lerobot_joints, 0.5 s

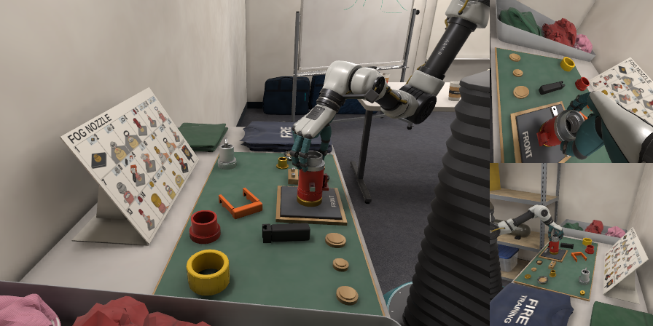R joints 10 15 106 11 -79 8, 488 -306 142, 0 1 -100, 100 -7 0, 55, tips 10 12 124, 25 81 126, 8 83 125, -10 40 62, -21 39 55. Torso joints 447. Base. Camera 1085 191 490, -55 -72 -42, -79 62 -2
{"j1.pos": 9.9, "j2.pos": 14.6, "j3.pos": 106.1, "j4.pos": 11.1, "j5.pos": -78.8, "j6.pos": 7.7, "grip.pos": 57, "thumb_x.pos": 10.0, "thumb_y.pos": 12.1, "thumb_z.pos": 124.3, "index_x.pos": 25.0, "index_y.pos": 80.9, "index_z.pos": 125.5, "middle_x.pos": 7.6, "middle_y.pos": 82.7, "middle_z.pos": 125.2, "ring_x.pos": -9.7, "ring_y.pos": 40.3, "ring_z.pos": 61.6, "little_x.pos": -20.6, "little_y.pos": 39.3, "little_z.pos": 55.3, "t1.pos": 446.9, "forward.pos": 0.0, "left.pos": 0.0, "turn_left.pos": 0.0}

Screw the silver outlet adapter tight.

{"j1.pos": 12.5, "j2.pos": 4.4, "j3.pos": 101.6, "j4.pos": -14.9, "j5.pos": -82.3, "j6.pos": 30.8, "grip.pos": 37, "thumb_x.pos": 21.7, "thumb_y.pos": 26.4, "thumb_z.pos": 122.8, "index_x.pos": 22.3, "index_y.pos": 75.3, "index_z.pos": 124.9, "middle_x.pos": 5.2, "middle_y.pos": 74.7, "middle_z.pos": 124.0, "ring_x.pos": -9.6, "ring_y.pos": 40.7, "ring_z.pos": 57.3, "little_x.pos": -20.6, "little_y.pos": 39.5, "little_z.pos": 52.6, "t1.pos": 446.9, "forward.pos": 0.1, "left.pos": 0.0, "turn_left.pos": 0.0}
